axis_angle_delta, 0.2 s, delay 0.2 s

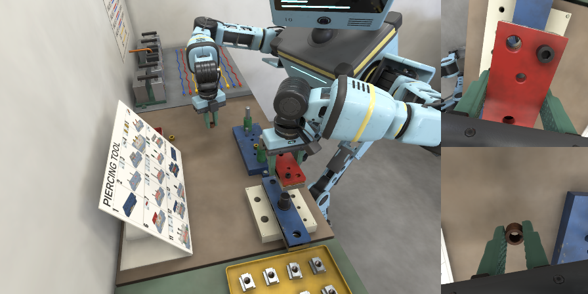R 519 -128 90, 1 1 -100, -100 9 -1, 21. L 517 257 174, 0 1 -100, 93 -36 0, 56. Camera 885 596 681, -36 -66 -66, -85 53 -7

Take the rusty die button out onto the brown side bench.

right position: 5.9 -6.0 -3.2; rotation: -0.11 -0.03 0.99 3.3; gripper: 0.0
left position: -0.1 -0.1 0.5; gripper: 4.6
